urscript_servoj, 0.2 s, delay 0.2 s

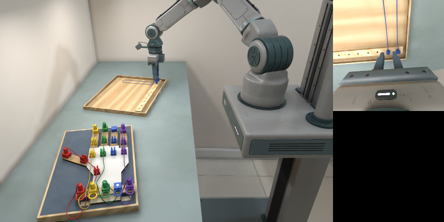R joints 73 59 40 86 -45 52 -5, 451 -437 60, -1 -1 -100, -23 -97 1, 23. Torso joints 573. Base. Camera 389 839 569, 1 -87 -49, -100 0 -1
servoj([1.2733, 1.0216, 0.6995, 1.4999, -0.7807, 0.9122, -0.0789])
rq_move(201)
set_torso([0.573])
set_base([0.000, 0.000, 0.0000])

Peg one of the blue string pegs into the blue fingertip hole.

servoj([1.2702, 1.0232, 0.6974, 1.5009, -0.7824, 0.9085, -0.0756])
set_base([0.000, 0.000, 0.0003])
